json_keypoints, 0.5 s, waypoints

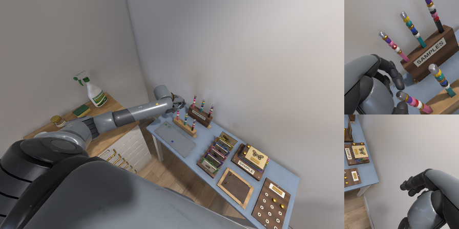R 253 -682 1361, -26 -12 -96, 93 24 -28, 96, tips 17 -13 122, 29 106 123, 6 107 125, -18 107 121. L 594 179 958, 0 1 -100, -92 40 0, 9, tips 17 -28 107, 26 -64 109, 6 -44 75, -13 -40 67. Base. Head 22 53. Camera 119 27 1560, 56 23 -80, 37 -93 0
{"right": {"points": [283.8, -667.9, 1476.4, 199.2, -695.6, 1377.3, 307.2, -668.2, 1345.2], "thumb": [16.8, -12.7, 121.9], "index": [29.1, 106.0, 123.5], "middle": [5.6, 107.0, 124.6], "ring": [-18.0, 106.8, 121.1]}, "left": {"points": [593.3, 177.9, 1077.8, 580.3, 185.2, 957.8, 607.3, 173.5, 957.8], "thumb": [17.3, -28.1, 107.2], "index": [25.5, -64.4, 108.9], "middle": [5.6, -43.7, 74.9], "ring": [-13.1, -40.1, 66.7]}, "base": [0.0, 0.0, 0.000], "head": [0.381, 0.923]}

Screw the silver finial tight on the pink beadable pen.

{"right": {"points": [284.0, -667.2, 1476.7, 199.3, -695.0, 1377.6, 307.4, -667.6, 1345.5], "index": [29.1, 105.9, 123.5]}, "left": {"points": [596.5, 177.0, 1076.8, 587.1, 182.4, 956.8, 606.8, 173.8, 956.8], "thumb": [17.3, -33.1, 107.2], "index": [25.4, -57.7, 108.9], "middle": [5.6, -43.7, 75.2], "ring": [-13.1, -40.1, 67.0]}, "head": [0.380, 0.922]}
